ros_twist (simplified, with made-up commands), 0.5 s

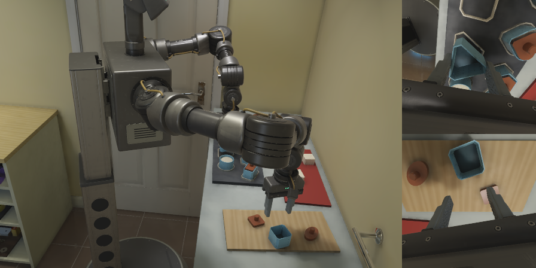R 403 -455 947, 0 0 -100, -100 7 0, 61. L 419 -6 941, 0 0 -100, 93 -37 0, 58. Base. Camera -113 -1131 1647, 30 82 -48, 95 -32 5

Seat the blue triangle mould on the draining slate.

right_twist: {linear: {x: -0.023, y: -0.086, z: -0.007}, angular: {x: 0.00, y: 0.01, z: 0.15}}
right_gripper: {position: 0.061}
left_twist: {linear: {x: -0.002, y: -0.001, z: -0.002}, angular: {x: 0.00, y: 0.00, z: 0.01}}
left_gripper: {position: 0.057}
cmd_vel: {linear: {x: 0.000, y: 0.000}, angular: {z: 0.000}}
